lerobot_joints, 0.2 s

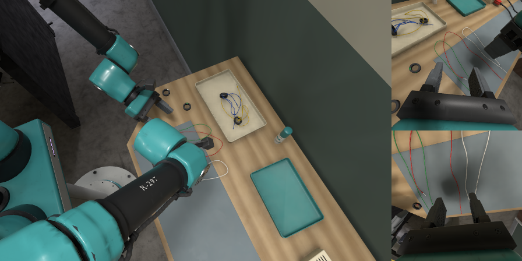R joints -1 30 111 147 -39 28, 536 -176 84, 7 0 -100, -3 -100 0, 50. L joints -10 40 116 119 26 19, 559 -33 84, 48 -70 -53, -80 -60 6, 56. Camera 528 -335 686, 16 34 -93, 89 -45 -1
{"right_j1.pos": -1.3, "right_j2.pos": 30.2, "right_j3.pos": 111.2, "right_j4.pos": 147.4, "right_j5.pos": -39.4, "right_j6.pos": 27.8, "right_grip.pos": 53, "left_j1.pos": -10.0, "left_j2.pos": 39.6, "left_j3.pos": 116.4, "left_j4.pos": 118.7, "left_j5.pos": 26.0, "left_j6.pos": 19.1, "left_grip.pos": 59}

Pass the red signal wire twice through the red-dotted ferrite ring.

{"right_j1.pos": -1.3, "right_j2.pos": 30.2, "right_j3.pos": 111.2, "right_j4.pos": 147.3, "right_j5.pos": -39.4, "right_j6.pos": 27.8, "right_grip.pos": 53, "left_j1.pos": -8.7, "left_j2.pos": 36.4, "left_j3.pos": 127.4, "left_j4.pos": 136.2, "left_j5.pos": 28.4, "left_j6.pos": -0.7, "left_grip.pos": 59}
